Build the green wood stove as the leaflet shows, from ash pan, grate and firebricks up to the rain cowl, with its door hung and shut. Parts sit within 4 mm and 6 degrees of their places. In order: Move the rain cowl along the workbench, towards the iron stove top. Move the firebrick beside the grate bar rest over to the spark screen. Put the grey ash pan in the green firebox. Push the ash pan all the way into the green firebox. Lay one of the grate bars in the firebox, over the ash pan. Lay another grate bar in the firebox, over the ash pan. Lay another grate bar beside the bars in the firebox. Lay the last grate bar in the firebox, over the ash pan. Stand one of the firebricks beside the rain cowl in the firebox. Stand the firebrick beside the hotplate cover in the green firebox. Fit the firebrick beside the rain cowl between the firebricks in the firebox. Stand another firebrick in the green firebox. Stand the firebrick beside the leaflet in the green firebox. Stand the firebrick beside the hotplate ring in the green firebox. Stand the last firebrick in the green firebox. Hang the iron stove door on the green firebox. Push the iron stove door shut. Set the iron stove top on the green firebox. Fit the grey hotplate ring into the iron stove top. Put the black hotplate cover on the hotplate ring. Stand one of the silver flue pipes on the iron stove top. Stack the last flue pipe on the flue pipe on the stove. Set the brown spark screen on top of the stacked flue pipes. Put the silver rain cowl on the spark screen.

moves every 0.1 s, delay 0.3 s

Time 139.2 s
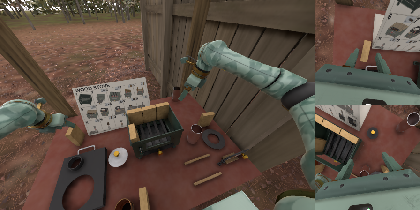C543 R539579359473595518553499585085e610545306 L387610326492591541598500519049e378562233 E483543

R512498508500505500500
R504499502500502500500
hold
hold
hold
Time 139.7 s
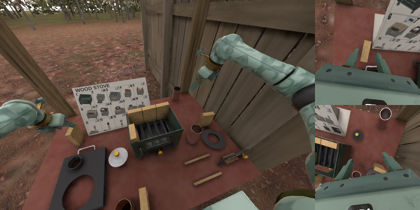C543 R554576371475594524569500572085e613543304 L387610326492591541598500519049e378562233 E483543

hold
hold
R499500499 L501499500
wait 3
R492500493500502499500
R483502486499503498494
R472503478497505497500
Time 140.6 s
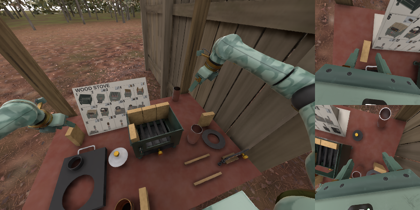C543 R554577371475594524569500572085e613544304 L388610326492591541598500519049e378562234 E483543

R464504472496507497495
R460504469496507497500
R460505469496507496496
R460504469496507496500
R459504468496507497496
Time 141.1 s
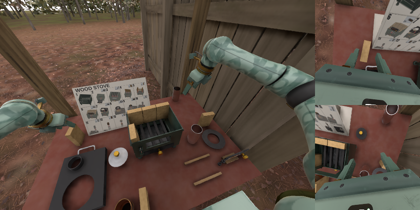C543 R543578362481596522575500566075e610543307 L388610326491591541598500519049e378562234 E483543

R459505468496507497500
R460505468496507496496
R460504469496508496500
R460504469496508497496
R460505469496507497500
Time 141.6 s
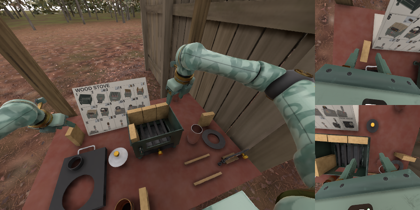C543 R522581346490598518583498556067e596540315 L388610326491591541598501519049e378562234 E483543

R460505468496507497496
R460504468497507497500e452492506
R459504468497507497496e451493503
R460504469496507497500e451493499
R462503471496507497500e454494496
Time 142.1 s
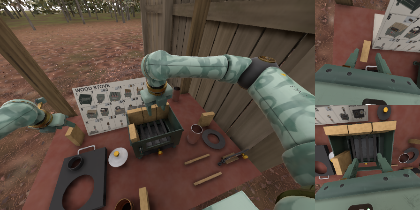C543 R502583331498599512589496545055e573533322 L388610326491591541598501519049e378562234 E483543

R471503477497506498500
R480503484498504499500
R490501492
R497499497500500500500
hold
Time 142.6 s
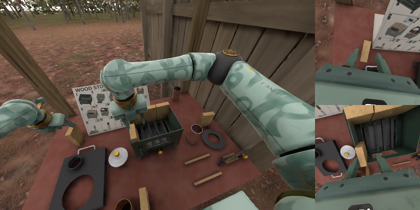C543 R480586313506600505594492532051e549530321 L388610326492591541598500519049e378562234 E483543

hold
hold
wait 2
R501500500
hold
hold
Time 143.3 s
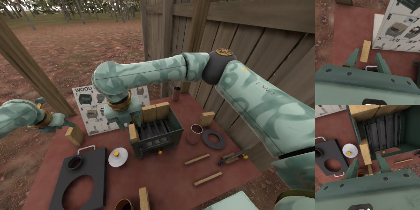C543 R478586311507600505595492531051e545529320 L388610326492591541598500519049e378562234 E483543

R500499500
hold
R500504499
R499513498499500501500
R498520497
R499521499
R500515499
R501507499
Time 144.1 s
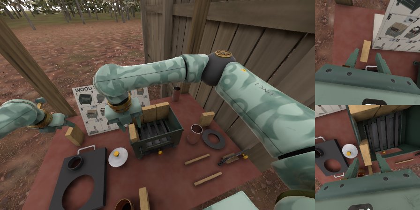C543 R477589311506600504595493531051e545531320 L388610326492591541598500519049e378562234 E483543

hold
hold
R500499500500500500460
R500499500500500500460
R500499499500500500466
